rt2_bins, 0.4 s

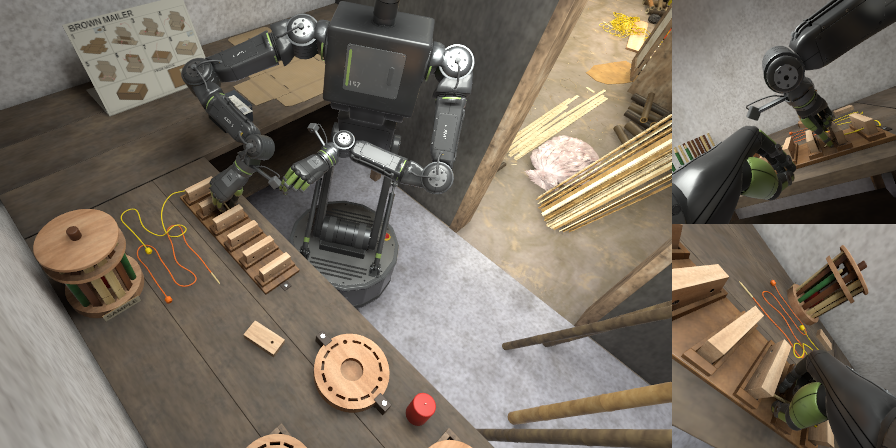R 441 -337 34, -13 -18 -97, 81 -58 0, 5, tips 15 32 125, 16 61 126, 6 44 74, -9 40 66, -21 39 60. L 365 -183 77, 41 -49 -77, -76 28 -58, 0, tips 16 -41 124, 24 -50 125, 6 -50 125, -10 -41 60, -22 -40 55. Base. Camera 1202 59 1001, -63 -6 -77, -20 97 9

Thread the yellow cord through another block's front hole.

0 128 129 126 107 143 127 241 128 128 128 128 128 128 128 128 128 128 128 128 128 128 128 128 128 128 128 128 128 255 128 128 128 128 128 128 128 128 128 128 128 128 128 128 128 128 128 128
